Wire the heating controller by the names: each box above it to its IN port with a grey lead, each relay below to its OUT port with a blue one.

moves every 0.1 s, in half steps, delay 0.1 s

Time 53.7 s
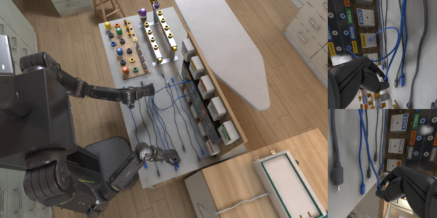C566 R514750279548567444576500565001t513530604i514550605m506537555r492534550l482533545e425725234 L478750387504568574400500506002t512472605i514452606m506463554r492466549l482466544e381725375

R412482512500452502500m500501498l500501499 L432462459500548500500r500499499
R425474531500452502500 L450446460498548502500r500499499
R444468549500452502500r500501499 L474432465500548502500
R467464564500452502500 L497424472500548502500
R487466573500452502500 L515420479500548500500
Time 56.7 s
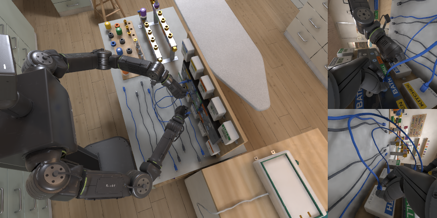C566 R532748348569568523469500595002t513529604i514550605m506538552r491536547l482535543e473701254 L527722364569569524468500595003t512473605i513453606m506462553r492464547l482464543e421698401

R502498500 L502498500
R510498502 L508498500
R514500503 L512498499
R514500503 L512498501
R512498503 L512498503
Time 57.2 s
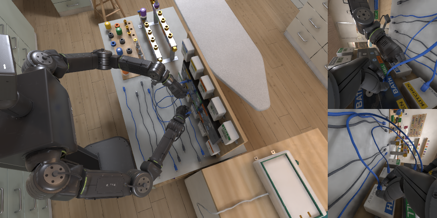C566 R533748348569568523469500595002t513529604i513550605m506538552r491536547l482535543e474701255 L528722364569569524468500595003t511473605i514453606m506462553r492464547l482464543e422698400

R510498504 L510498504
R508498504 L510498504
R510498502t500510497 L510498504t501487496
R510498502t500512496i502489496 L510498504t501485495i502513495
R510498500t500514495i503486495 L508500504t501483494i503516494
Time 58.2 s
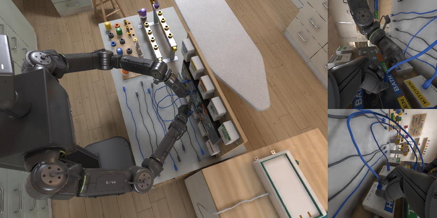C566 R536748349569568523468500595001t514531604i513550605m506538552r491536547l482535543e475699258 L530722366569569523468500595002t511472604i514453606m506462553r492464547l482464543e424697399

hold
R504502498502500496500t501523489i504476489 L504500500502500496500t504474489i504525487
R504502498505500484500t502525487i505474487 L504502500505500484500t504472487i504527485
R502504498509500472500t501525487 L504504500511498471500
R502504498510502466500 L504506500512498463500i505527485
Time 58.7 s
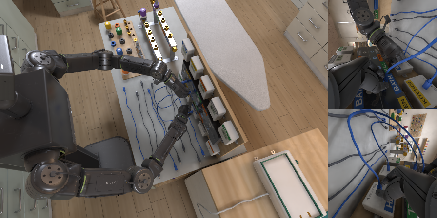C566 R537748349571567524468500595000t514531604i514550605m506538552r491536547l482535543e475699257 L530722365570567524468500595002t511472604i514453606m506462553r492464547l482464543e424698399

R502504498512502461500t501524488 L504504498512496461500
R504504500512502461500 L504504500512498461500
R506504500510502466500 L506502500513498467500
R510502500 L510500504509498478500
R516500501505500488500 L516500505
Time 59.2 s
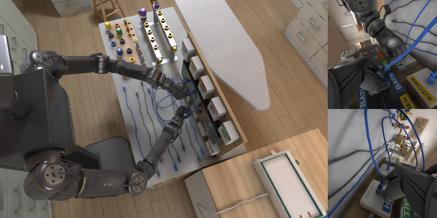C566 R537749349584546528469500595000t514531603i513550605m506538552r491536547l482535543e468707256 L530722365584546530466500594002t511472604i514453606m506462553r492464547l482464543e418704398

R520498501 L520498507
R522498501 L522498509
R520498499 L520498509
R516496499 L514498507500500498500
R514498501t498524489 L514500507
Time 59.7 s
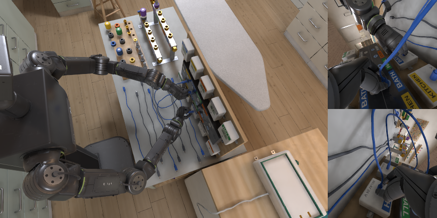C566 R538749349586541529469499595000t516531603i513550605m506538552r491536547l482535543e468707257 L532722366586541531466500594001t508471604i514454605m506462553r492464547l482464543e418704397

R514500503 L516502505
R514500503500502498500 L514502505
R514500501 L514502507
hold
hold
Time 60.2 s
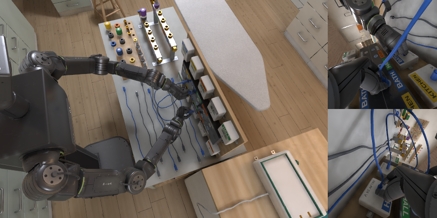C566 R538749350587541529469500595000t515531604i513550605m506538552r491536547l482535543e468707258 L532722365586541531466500594001t507471604i514454605m506462553r492464547l482464543e418704397

R506498500496500510500t498522490i505476489 L506502504496500510500t508474489i504524487
R496498500493500522500t499510496i502489496 L498500502493500522500t503488497i501511496
R488498499489500531500t501500500i501500500 L490502498489500531500t500501500i500499500
R480500495490502534500t500499500i500501500 L482502497488500535500
R474500491490500536500t500499500i499502500 L478500493488500535500t501501500i501499500e512486505
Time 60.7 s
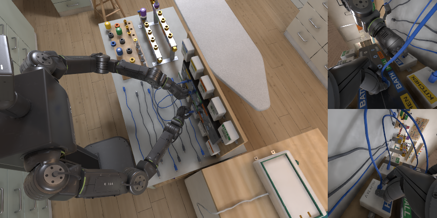C566 R537749350583549527469500595002t515530604i513551605m506538552r491536547l482535543e470705257 L531722365582549530466500594003t507473604i514453605m506462553r492464547l482464543e419702398

R470498491489500532500t500499500i499502500 L474498491489500532500t501501500i500498500
R476494493493500524500t501498500i500503500 L478494491491500524500t501503500i500497500
Rt500497500i500502500m500500502r500500501l500500501 Lt504504500i499494500m500502503r500501503l500502502
Rt499497500m500500503r500499503l501498502 L494498498t505503500m500501503l500501502
Rt498497500m500499504r501497504l500498505 Lt504500500m500501507r500502506l500501504
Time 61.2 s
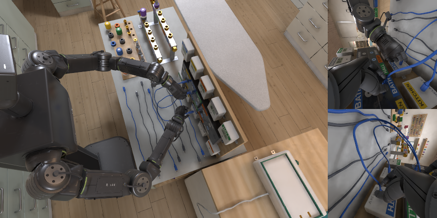C566 R533749348571566523469500595006t515527604i513554605m506538553r491536547l482535543e473702255 L528723364571566525466500594008t508476604i514449605m506463553r492464547l482465543e421700400

Rm500499506r500498505l500499503 Li499499500m500500506r500501503l500501503
R498498498m500499504r500499503l500500502 Ll501502503
R498498498500498498500t499504500i500495500m499499506r500500505l501500503 L496498498502500498500t501495500i500505500m500500503r500500504l501501504
R498498496500498496500 L496498498502502498500
Ri500495500 L498498498502504498500t501496500i501506500
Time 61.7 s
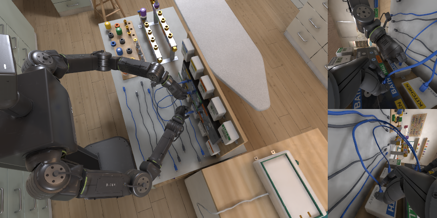C566 R533750348571567523469500595009t514524604i513554605m506537559r492534552l482533547e473702255 L528723364570567525466500594009t512476604i513446606m506464561r492466552l482467547e421700400

R498498498498498500500t500503500i501494500 L498498500500504500500t500496500i500506500
Rt500503500i501495500 Lt500496500i500506500
R498498498500500500500t500503501i501494500 Lt500496500i501506499
Rt499503500i500495499 L498498498t500499500i500504499
R498496498500500500500t500504500i500499499 Lt500495498i501507497m500500499r500500499l500500499
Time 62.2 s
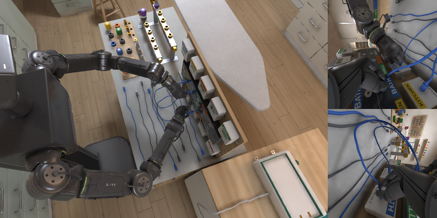C566 R533750348571567524468501595000t513530604i514547606m505536563r492534556l482533550e473701254 L527723364571566524468500595000t513471605i513454606m506464562r492466556l482467550e421700400

R500496498t500504499i501495499 L502498498t501490496i502511496m500500497r500500497l500500498
R504496500t501508497i502490497m501500498r500500498l500500499 L504496500t501487496i502514495
R508496502t501511496i503486495m501500497l500500498 L508494502t501487496m500500497l501500498
R512496503t501512496i502486495r500500497 L512494505m500500497r500500498l501500498
R516496503t500514495i501486494m500500497l501500498 L516496507t501487496r500500498
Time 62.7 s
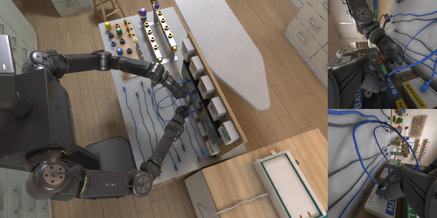C566 R533749348571567524468501595000t514531605i515543606m505536561r492534554l482533549e474701255 L528723364571567524468500595000t513470604i514456606m506464559r492466553l482467548e421699400

R520498505t499515495m500500497r500500498l501500498 L522498507i503513495m500500497r500500498l500500498
R524498505r500500498 L524498507
R524498507m500500497r500500498l500500498 L526500509t500485495m500500497r500500498l500500498
R520496505 L522500507500500500500
R518496503m500500497r500500498l500500498 L518502505
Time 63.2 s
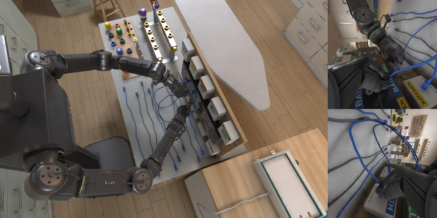C566 R535749349570567523468501595000t516534604i516540605m506536557r492533551l483533546e475699257 L529722365570567524468500595000t518472605i523458605m506464555r492466551l482467546e423698399

L518504503i493510495m500499499r500499498l500499499
hold
Rm500501499r500501498l500501499
Lt496490497i497512496m500499500r499499499l500499499
Lt496492498i498510497m500500501r499499500l500499500
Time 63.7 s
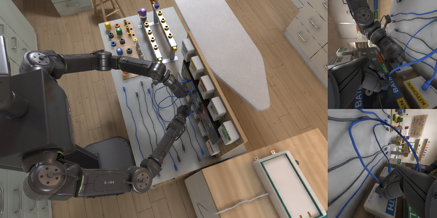C566 R535749349571567524468501595000t517534604i516540605m506536554r492534549l482533544e475699258 L529722365570567524468500595000t517470604i517455606m506463553r492465548l482466544e424698399

hold
Lm500501502r500500502l500500501
R514496501t497514495i501486494m500501499r499501499l500501499 L512506507m500500502l500501501
R504496498t498514494 L504504506m500500502l500501501
R496494496 L496504502m500500502r500500501l501501501
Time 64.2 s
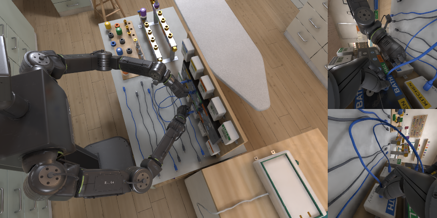C566 R535749349571567524468501595000t517534604i516541605m506537553r492535548l482534543e475699258 L530722365570567524468500595000t515471605i514456606m506463555r491465549l482466544e424698399

R490494494t498514494i502485493r500501499 L490502500t499490497i501510496
R488492493 L488500499t500489496i502512495
Ri502485493r500501500 Lt501488496i502513495m500500499r500500499l500499500
Lt501486495i503514494m500500498l500499499
Lt501484495i503515494r500499498
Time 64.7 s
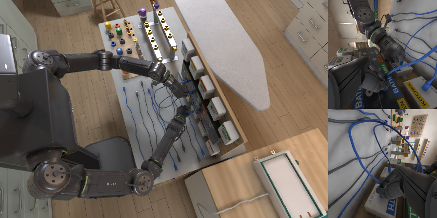C566 R535750349571567523468501595000t515535604i514541605m506538553r491536547l482535543e474701255 L529722365570567524468500595000t513471605i514456606m506463557r492465550l482466545e422699400

Lt501483494i503517493m500499498l500499499
hold
Lr500500499l500500499
R488490497t499507497i501492496m500499502r500500501l500500501 L492496496t502490496i502511495m500501501r500501501l501501501
R486488495t498496500i499505500m500500505r500499503l501498505 L488494497t501501499i499498499m500501505l501502502
R480480493t498488501i498514501m500498507r500497506l500499505 L482488495t500508500i498490499m500501507r500501504l501502505
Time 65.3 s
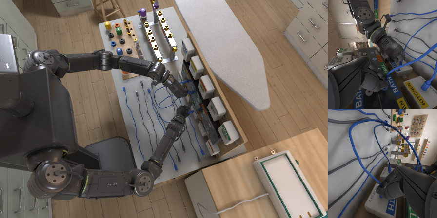C566 R534750348571567523468501595000t515535604i515541605m506538553r491536547l482535543e474701255 L529722365570567524468500595000t512469604i515455606m506462554r492464548l482465544e421699400

R473470487t498487501i498516501m500499507r500498507l501498506 L472478493t501509500i498488499m500501506
R463458482t499489500i499514499m500499505l500499503 L460468492t500508501m500500504l500500503
R457448476t500495500i500506500m500500502l500499502 L448462492t500504500i499495500r500500502l500500502
R451428470t500499500i500501500m500500501l500500501 L428460495t500501500
R444408462 L406460502r500500502
